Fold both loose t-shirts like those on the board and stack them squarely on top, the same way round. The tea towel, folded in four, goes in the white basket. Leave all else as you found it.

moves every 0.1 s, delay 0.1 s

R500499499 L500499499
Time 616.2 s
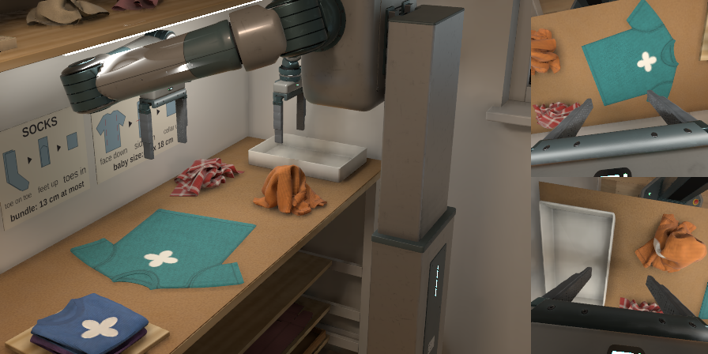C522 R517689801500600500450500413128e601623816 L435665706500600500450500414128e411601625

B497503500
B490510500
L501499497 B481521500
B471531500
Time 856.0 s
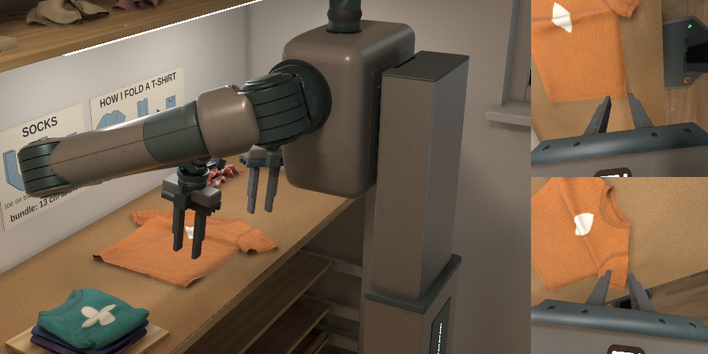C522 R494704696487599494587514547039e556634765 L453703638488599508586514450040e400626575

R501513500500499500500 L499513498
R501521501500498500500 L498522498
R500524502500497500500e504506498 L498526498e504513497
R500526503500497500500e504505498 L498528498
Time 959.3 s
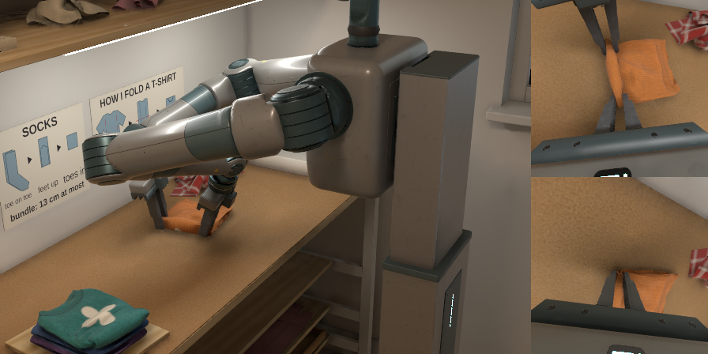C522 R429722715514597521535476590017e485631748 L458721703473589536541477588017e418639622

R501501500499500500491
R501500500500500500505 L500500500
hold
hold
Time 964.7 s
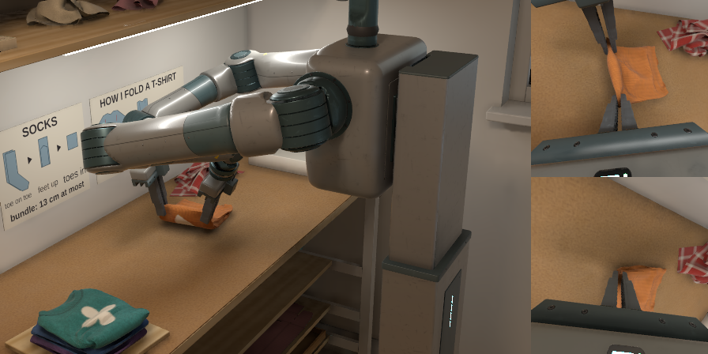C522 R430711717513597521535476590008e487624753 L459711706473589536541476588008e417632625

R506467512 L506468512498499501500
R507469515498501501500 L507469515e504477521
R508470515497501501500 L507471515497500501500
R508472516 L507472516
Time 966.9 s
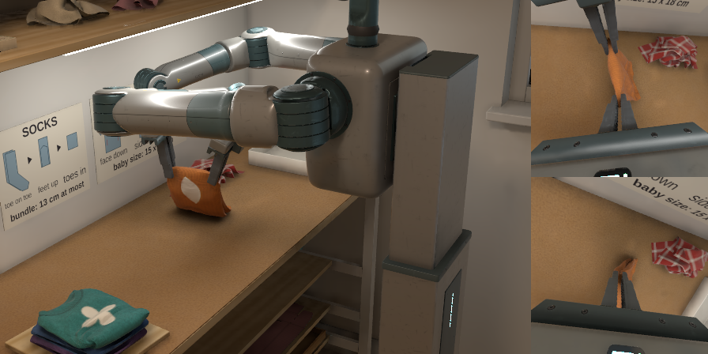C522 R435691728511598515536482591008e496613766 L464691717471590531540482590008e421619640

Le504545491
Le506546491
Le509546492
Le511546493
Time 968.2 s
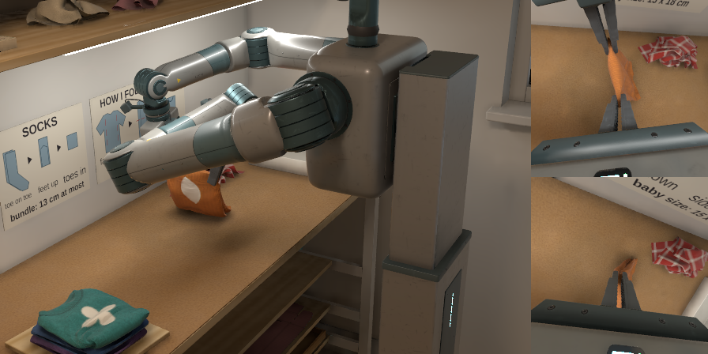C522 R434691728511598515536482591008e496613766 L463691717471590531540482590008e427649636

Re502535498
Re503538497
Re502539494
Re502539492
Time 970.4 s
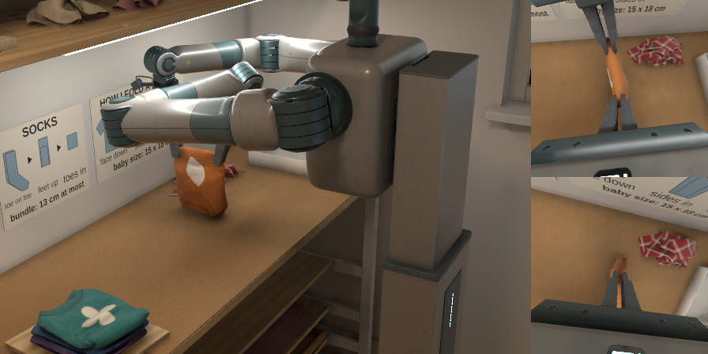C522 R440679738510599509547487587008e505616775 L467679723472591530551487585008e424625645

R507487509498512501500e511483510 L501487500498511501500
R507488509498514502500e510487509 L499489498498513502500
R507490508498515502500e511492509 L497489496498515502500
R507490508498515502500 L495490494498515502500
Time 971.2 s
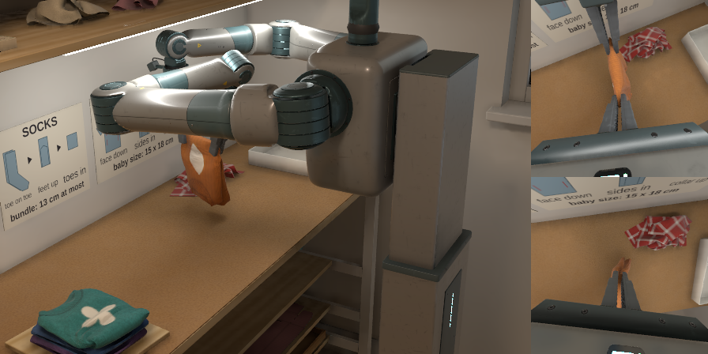C522 R444672744507600501573494568008e514610782 L465673721478592533574494567008e421617640

R507493504497517502500 L490493492498517503500
R505493503497518502500 L489494491497517502500
R504494501498518503500 L490495492498517503500e492504481
R503495500498518503500 L490495492498517503500e493506482
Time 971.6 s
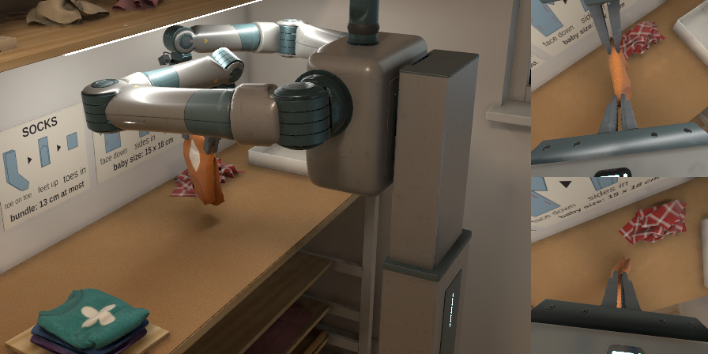C522 R446670746504600497585498552008e518610785 L461670719482592535586498551007e417614634

R503495498499517504500 L490495493499516504500e493505482
R502495498500517504500 L489494494499516504500e493498482
R502495497500517505500 L489495494500516505500e492495480
R502496496500517505500 L489496494500516505500
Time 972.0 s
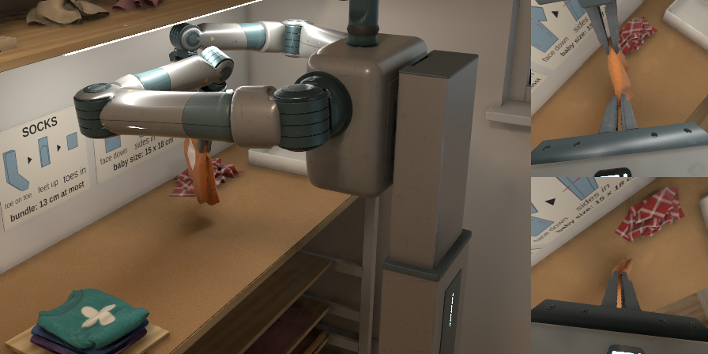C522 R447669746498600496595503531008e523611788 L457669717485592537595503531007e414614626

R502496496500517506500 L489496494501516505500
R503495497500517505500 L488496495500516505500
R503496497500517505500e508499504 L488496495500516505500
R503496496500517505500e506498503 L487496496500515505500
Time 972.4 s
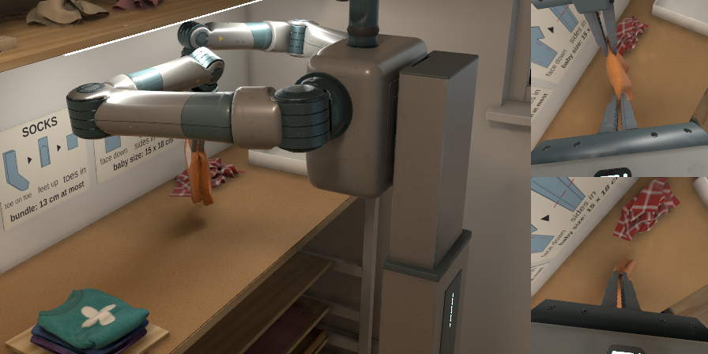C522 R447668745491600497599509511008e526611790 L453668715487591540599509513007e412613620

R504497496500516505500e506498503 L487496496501515505500
R504497496500516505500 L487497496501515505500
R504496495500515505500 L487496497501515505500
R504496495500515505500 L487496497500514505500
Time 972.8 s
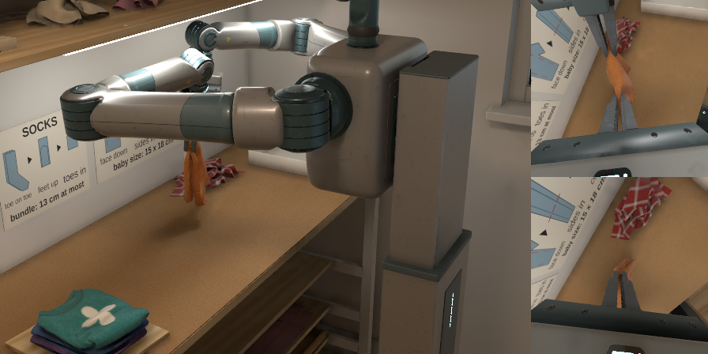C522 R448667744484599499599515492008e529610791 L448667714489590543599515495007e411612614

R505497495500514505500e502508500 L488497497500513504500
R505498496500514504500 L488498497500513504500
R504498496500514504500 L488498497501512504500
R504498495500513504500 L488499497501512504500
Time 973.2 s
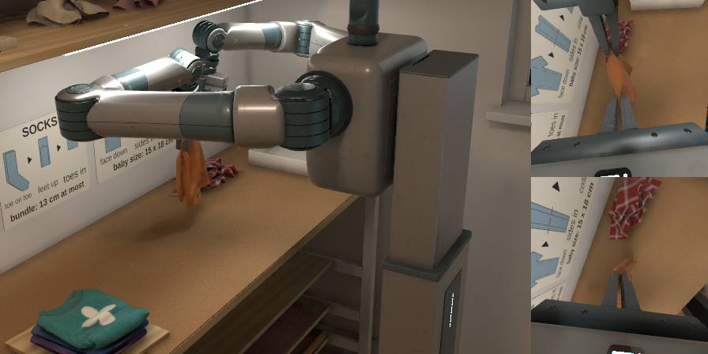C522 R450667743479598502595521476008e531612792 L444666714491589544596520480007e410610609

R504498495500512504500 L488498497501511504500
R504497495500511504500 L489498498500511504500
R504498496500511503500 L490498498500510504500
R504498496500510503500 L491498498500510503500
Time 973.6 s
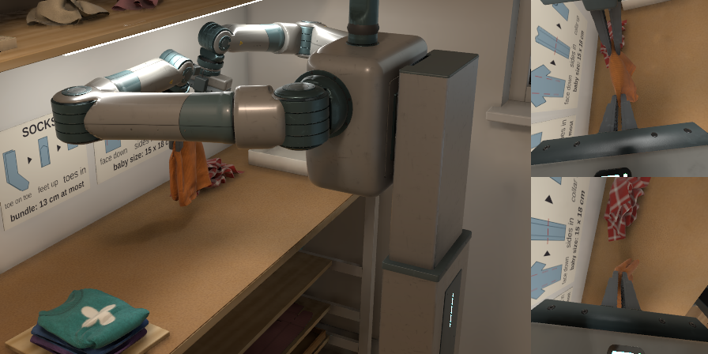C522 R451666742476597505590524465008e531613792 L440666713493589546592524469007e409610606

R503499496500509503500 L491499498500509503500
R503499496500508502500 L492499498500508502500
R502499497500506501500
L498499499
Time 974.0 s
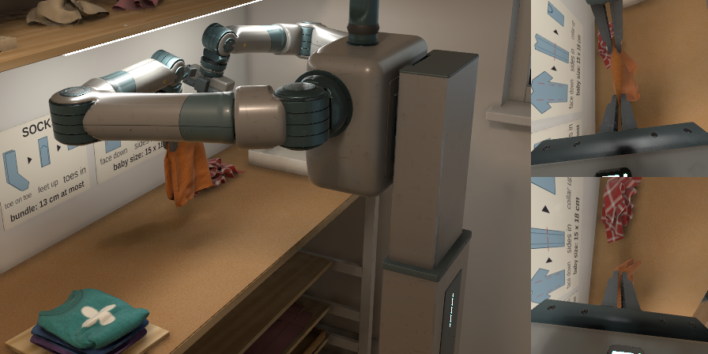C522 R451666741473596508585527455008e531613792 L437666713495588546588526460007e409610603

hold
hold
hold
hold
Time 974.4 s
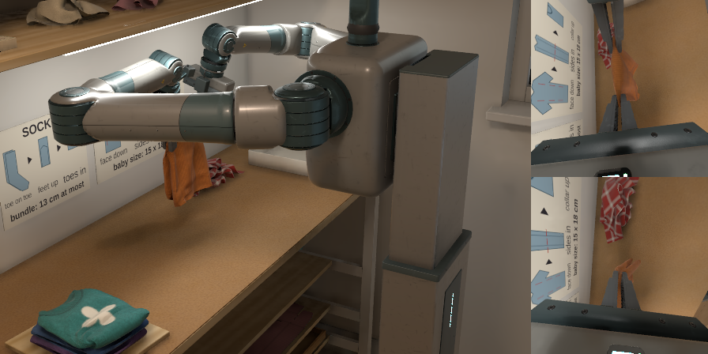C522 R452666740474596508585527454008e531613792 L437666713495588546588526459007e409610603

R501499499501500501500
R500499500 L500499500 B499500500
R499499501 L498499500 B497500500
R497499502 L497499501 B496500500
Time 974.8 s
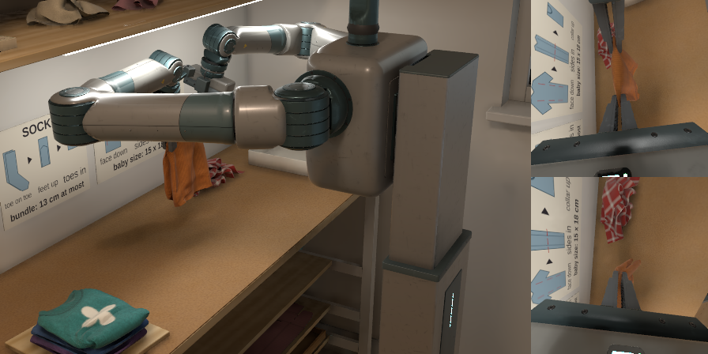C522 R452666740473596509584528454008e531613792 L437666713495588546588526459007e409610603

R496498502 L496498502 B494500500
R494498502 L494499503 B493500500
R492499504 L492499504 B492500500
R491498505 L491499504 B491500500
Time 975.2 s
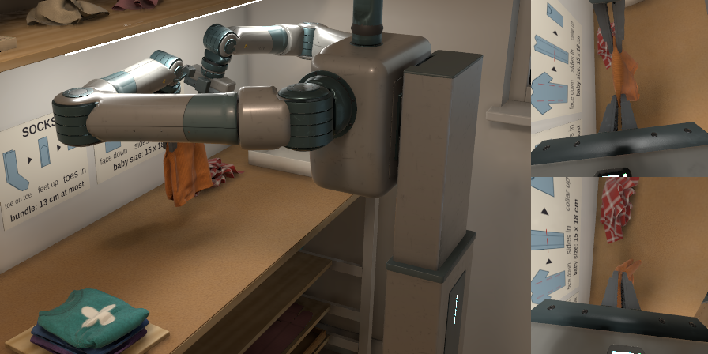C522 R452666740473596509585528454008e533613790 L437666713495588546588526459007e412610602

R489499506 L490499506 B489500500
R488499506 L489499506 B488500500
R488498507 L488498507 B487500500
R486499508 L486498508 B486500500
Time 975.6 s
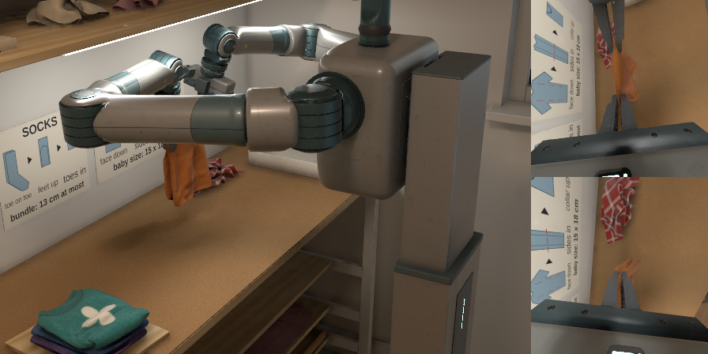C522 R452666740473596509585528454008e536613787 L437666713495589546588526459007e416610600

R485499508 L485499509 B485500501
R484499509 L484499509 B484500501
R484499509 L484499509 B484500500
R483498510 L483499509 B483500500
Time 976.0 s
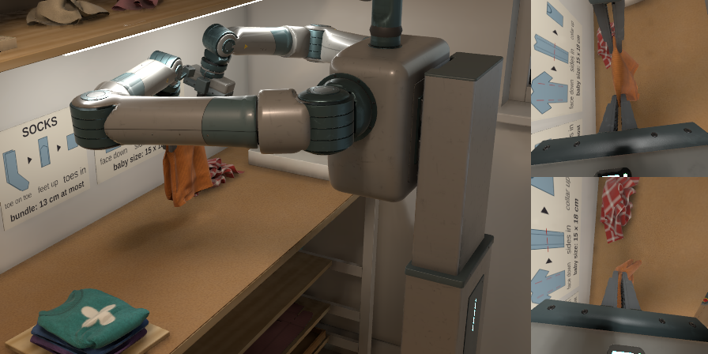C522 R452666740473596508585528454008e538614784 L437666712495589546588526459007e420611599

R483498510 L483498510 B483500500
R482499510 L482499510500500501500 B482500500
R482499509 L482498510 B482500500
R482499510e489497494 L482499510e501498509 B482500500
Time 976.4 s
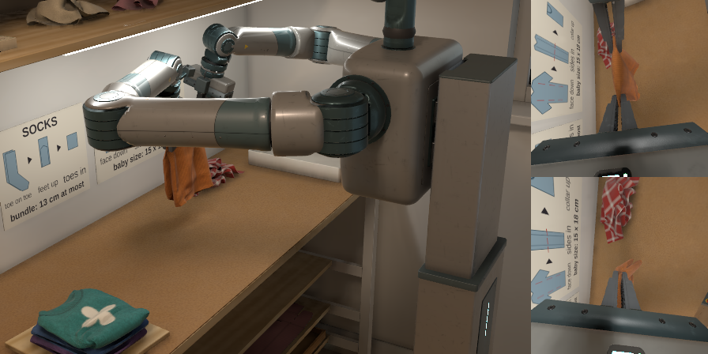C522 R452666740473596508585528454008e542614777 L437666713495589546587526459007e428611597

R482498510 L482499510 B482500500
R482498511 L482499510 B483500500
R482498510 L482499509 B483500501
R483499510 L483499509 B483500501
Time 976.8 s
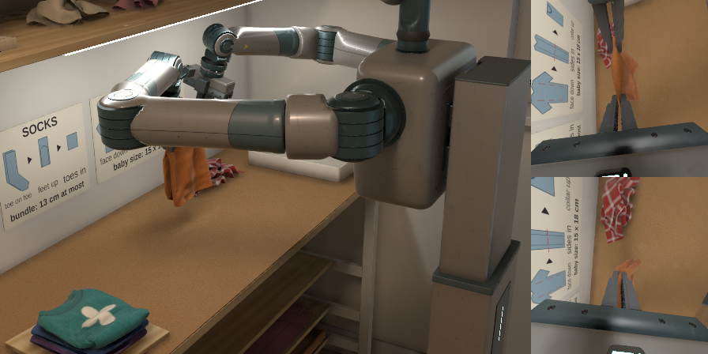C522 R451666740473596508585528455008e545612772 L436666713495589546587526459007e435610596

R483499509 L483499509 B483500500
R485499508 L485498509 B484500500
R485498508 L485498508 B485500500
R486499508 L485499508 B486500500
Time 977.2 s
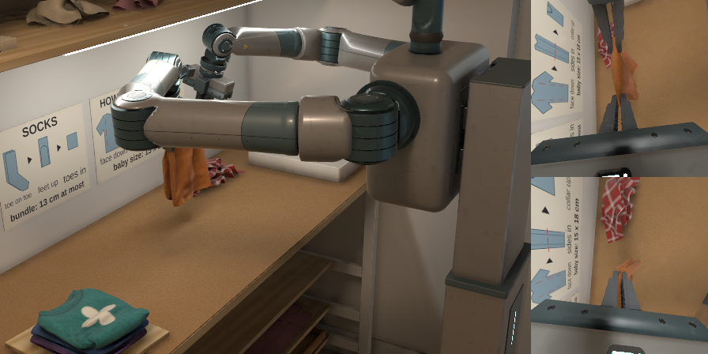C522 R451666740473596508585528455008e547612767 L436666712495589546588526460007e441610596

R486499508 L486500507 B487500500
R488499507 L488499507 B488500500
R489499506 L490499505 B490500500
R491498505 L491498505 B491500500
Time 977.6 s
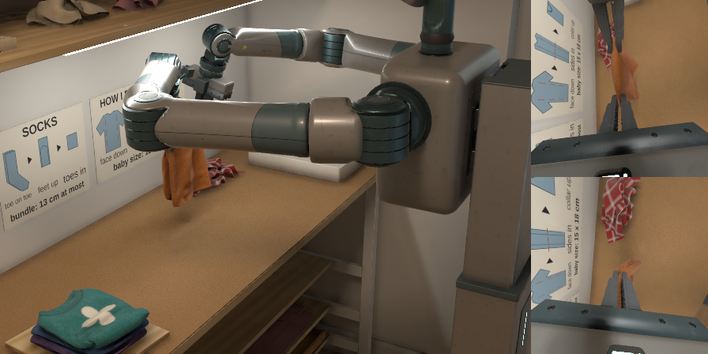C522 R451666740473596508585528455008e549612762 L436666713495589546588526459007e446611596

R492499504 L492499504 B492500500
R493499503 L493499504 B493500500
R495499503 L495499502 B494500500
R496499502 L496499502 B496500500
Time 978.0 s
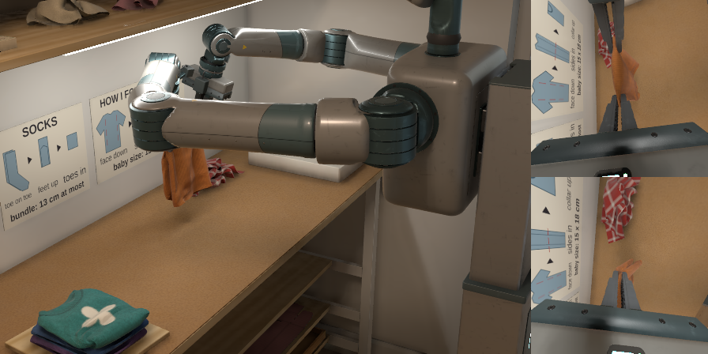C522 R450666740473596508585528455008e550612760 L436666713495589546588527460007e449611597

B497500500
R499499500
L499499499
hold
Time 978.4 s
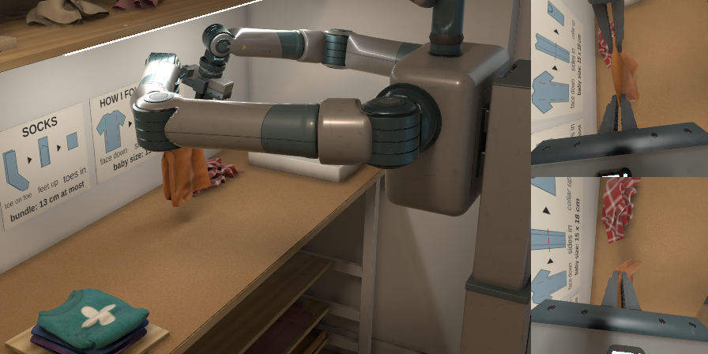C522 R450666741473596509585528455008e550612759 L436666713494589546588527460007e450611597

hold
hold
hold
hold
hold
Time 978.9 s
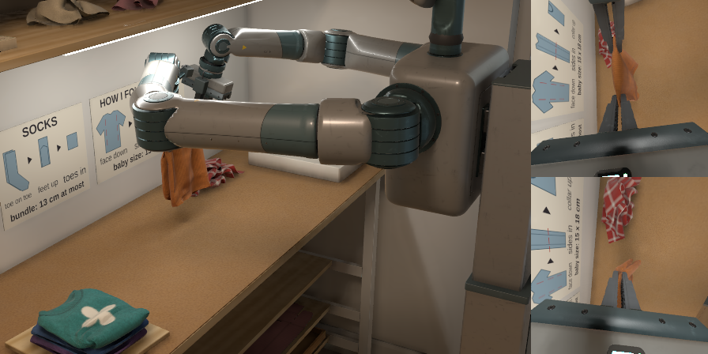C522 R450666741473596509585528455008e550612759 L435666713494589546588527460007e450611597

hold
hold
hold
hold
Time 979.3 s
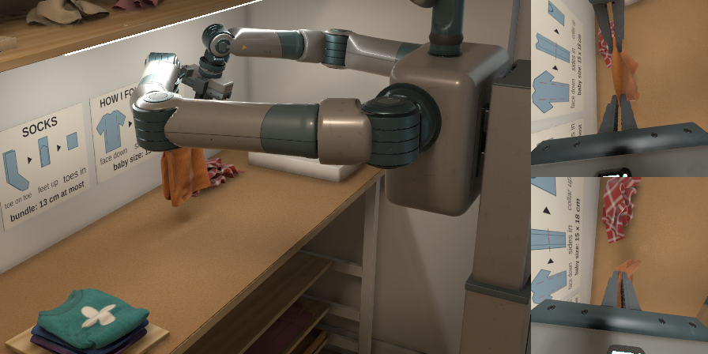C522 R450666741473596509585528455008e550612759 L435666713494589546588527460007e450611597

hold
B500502500
B500507500
B500515500
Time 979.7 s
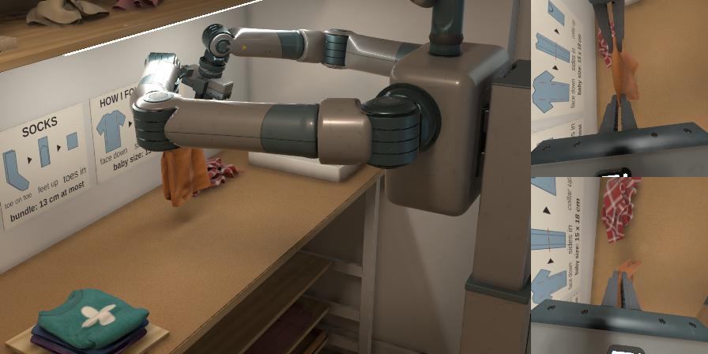C522 R450666740473596508585528455008e549612758 L435666712494589546588527460007e450611596

B500524500
B500532500
B500540500
B500547500
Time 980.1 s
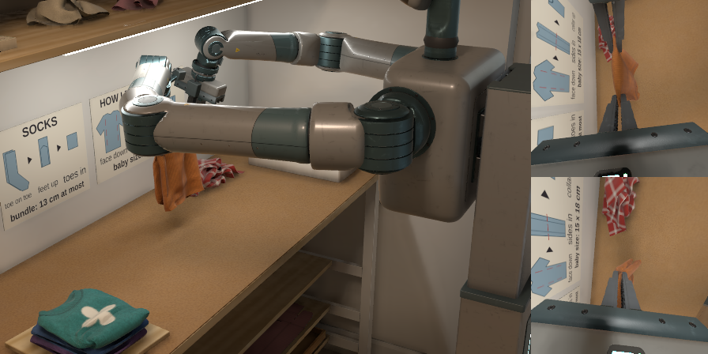C522 R444666729473596508585528455008e543612747 L429666702494589546588527460007e443611585

B500553499
B500558499
B500564499
B500568500
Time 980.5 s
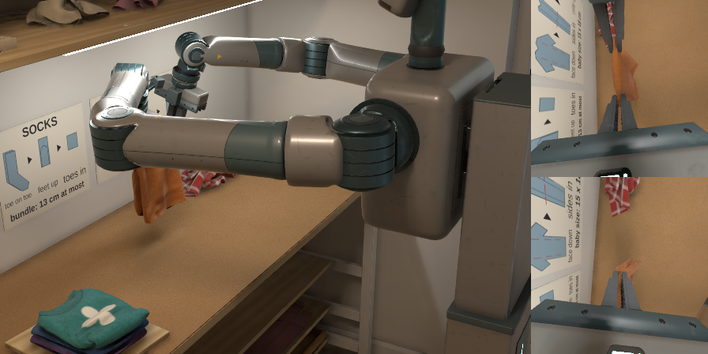C522 R432666710473596508584528454008e532612727 L417666682494589546587527459007e432611565

B500571500
B500574500
B500576500
B500576499
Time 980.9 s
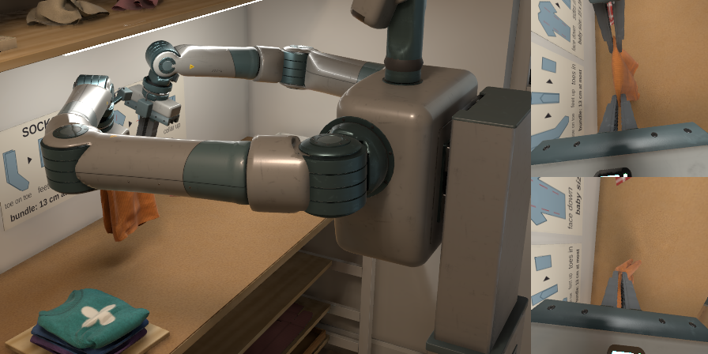C522 R417666683473596509584528454008e517612701 L402666656494589546587527459007e417611540

B500575499
B500574500
B500571500
B500568500
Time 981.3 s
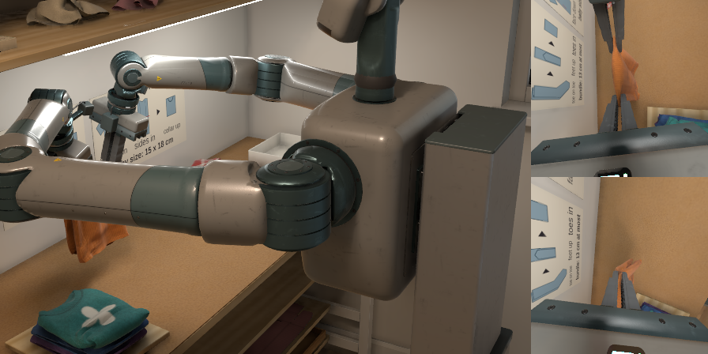C522 R402666657473596509584528454008e502612675 L387666629495588546587527459007e401611513

B500564499
B500560500
B500554500
B500547500
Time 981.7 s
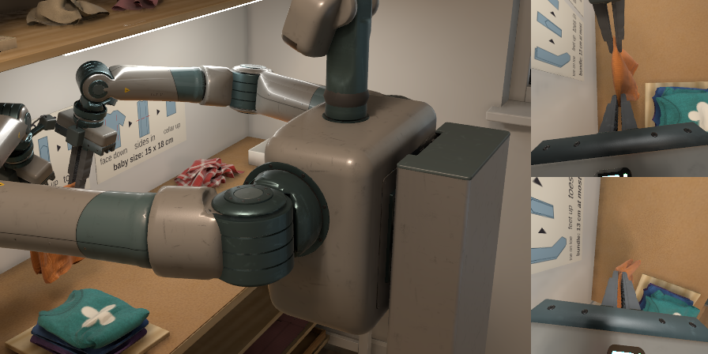C522 R389666635473596509584528454008e489612654 L374666608495588546587527459007e389611492

B500540499
B500533500
B500525500
B500517500
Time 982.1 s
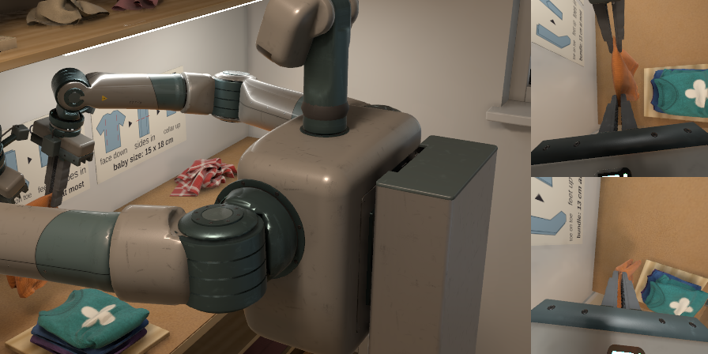C522 R382666623473596509584528454008e482612641 L367666595495588546587527459007e382611480

hold
hold
hold
hold
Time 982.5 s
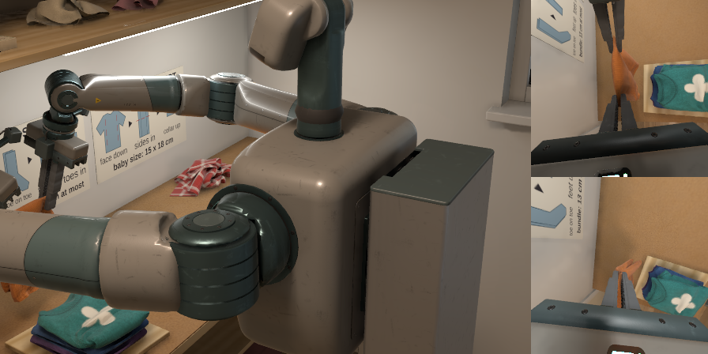C522 R382666622473596509584528454008e481612640 L367666594495588546587527459007e381611478

hold
hold
hold
hold
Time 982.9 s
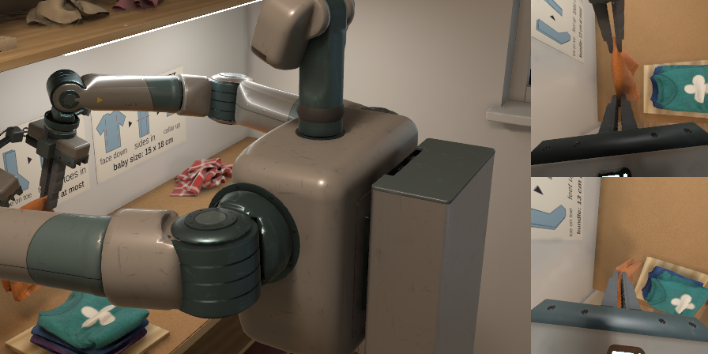C522 R382666622473596509584528454008e481612640 L366666594495588546587527459007e381611478

hold
hold
hold
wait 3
R504497496500501501500 L503497496501501501500
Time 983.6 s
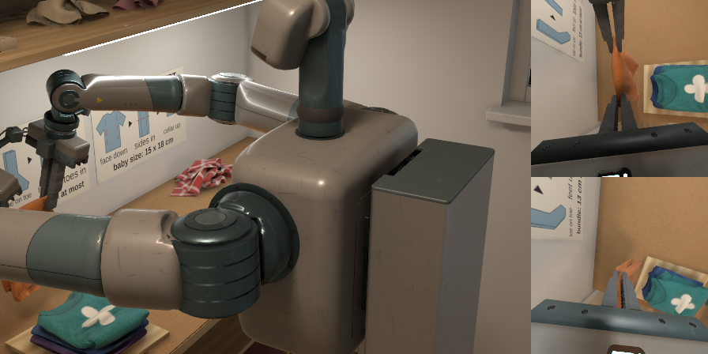C522 R382666622473596509584528454008e481612640 L367666594495589546587527459007e381611478

R506495493501502502500 L505495493501501502500
R509492489 L507493490502501502500
R510491488502502503500 L509491489502502503500
R512491487502503503500 L509492488502502503500
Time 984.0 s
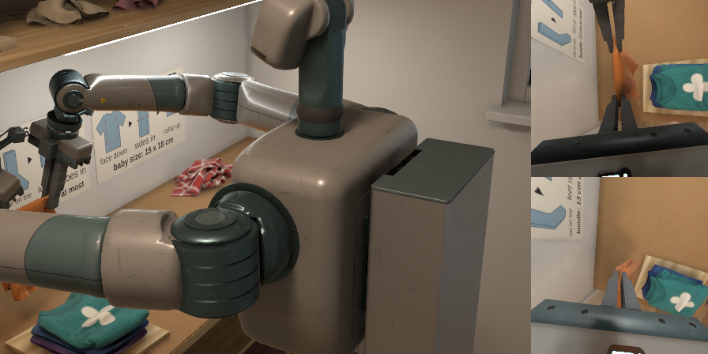C522 R384664619471595510583530453008e483612641 L368664592493588548586529459007e380610475

R513492486502503503500 L510492488502502503500
R514493486502504503500 L511494488502502503500
R514494486502503503500 L512494487502503503500
R515495485502504504500 L513495487502503504500
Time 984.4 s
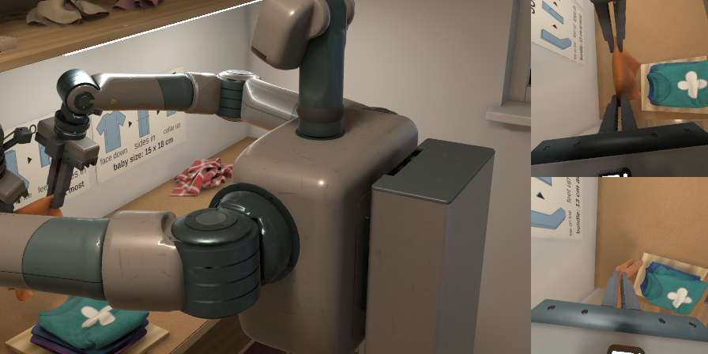C522 R388662615468594514580535451008e486611643 L372662588491586550584534457007e378610469

R516495484502503504500 L514496486503503504500
R519497484502503504500 L516497486
R520499484502503503500 L517499486502502503500
R521501484502503503500 L518500486502502503500
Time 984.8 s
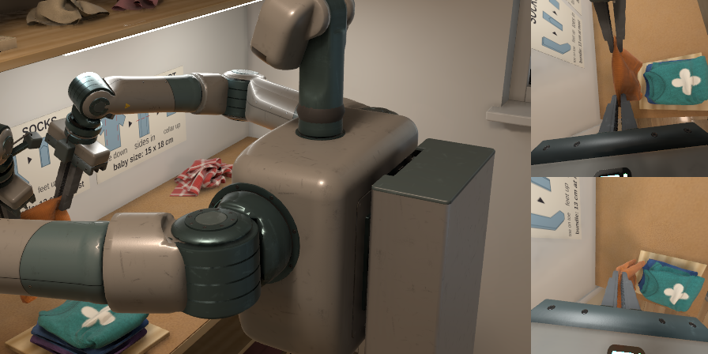C522 R394661610464592518576540449008e488612645 L376661584489584553581538456007e378610463

R521502484 L520502485502502503500
R522503484501502502500 L520503484502502502500
R523504484501502502500 L521504484502502502500
R523506483501502502500e505514502 L522506485
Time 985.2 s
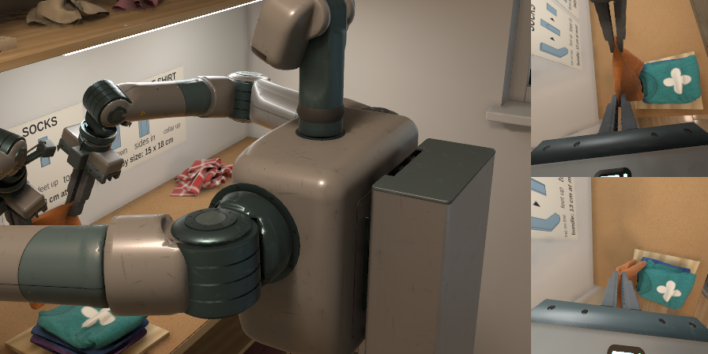C522 R401663605462590520573543448008e491613646 L383663579487582555579542455007e377611458

R523509483501501501500e502531498 L522508485501500501500
R522511484501500501500e501544495 L523511485500500501500
R522513484e501554492 L522514484500500501500
R521514485501500501500e501551490 L522515484500500501500
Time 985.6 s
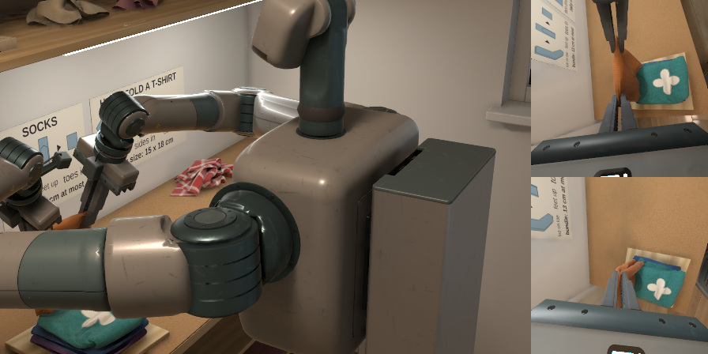C522 R408666599460589521573545448008e492626645 L390666574486582556578543456007e377614454

R521514485e502548489 L521514484
R521515486501501501500e503544488 L521515485501500501500
R521516486e504542488 L521516486
R520517486e504539487 L520517486
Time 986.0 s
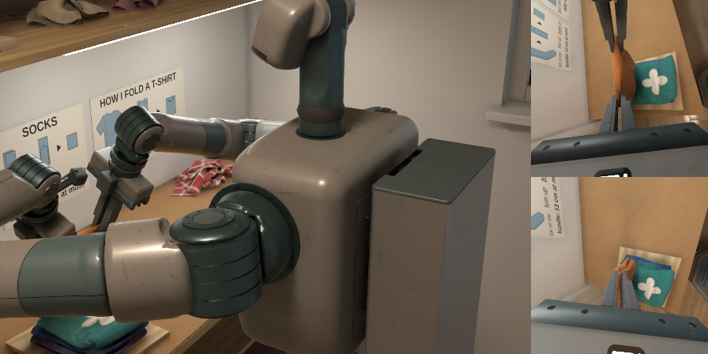C522 R415672595460589522572546448008e493641641 L397672569485581557578545456007e377618451

R519518487e505536488 L519517487
R518518487e506533488 L518518487500500501500
R517518488501500501500e507531488 L518518488
R516518488e508528489 L516518489
